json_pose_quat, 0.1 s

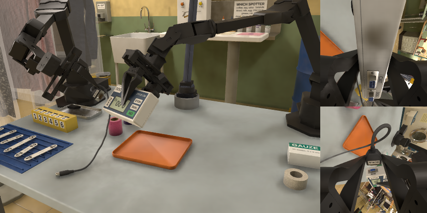R 417 -150 178, -35 71 -60, -57 35 75, 30. L 475 -14 177, 63 -35 -70, 58 -40 72, 33. Camera 1005 264 397, -87 -33 -36, -34 94 -3
{"right": {"position": [0.417, -0.150, 0.178], "rotation": [0.022, 0.358, -0.821, -0.445], "gripper": 0.030}, "left": {"position": [0.475, -0.014, 0.177], "rotation": [0.329, 0.809, 0.440, 0.209], "gripper": 0.033}}

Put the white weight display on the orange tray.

{"right": {"position": [0.419, -0.146, 0.178], "rotation": [0.022, 0.359, -0.820, -0.445], "gripper": 0.020}, "left": {"position": [0.476, -0.017, 0.178], "rotation": [0.335, 0.807, 0.439, 0.210], "gripper": 0.028}}
